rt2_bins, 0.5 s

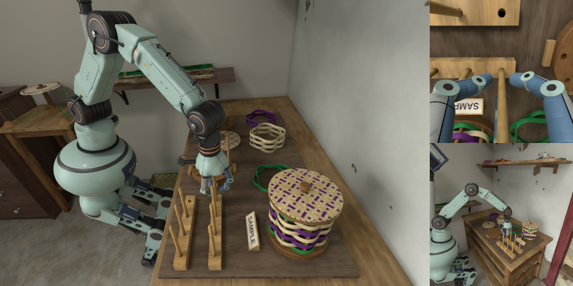R 451 -281 99, 0 1 -100, 50 87 1, 26, tips 0 -21 146, 18 10 147, -18 10 147. Base. Camera 509 -745 591, -8 82 -56, 100 3 -9

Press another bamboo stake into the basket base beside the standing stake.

0 128 128 119 128 128 128 221 128 131 128 124 125 128 132 125 128 128 128 128
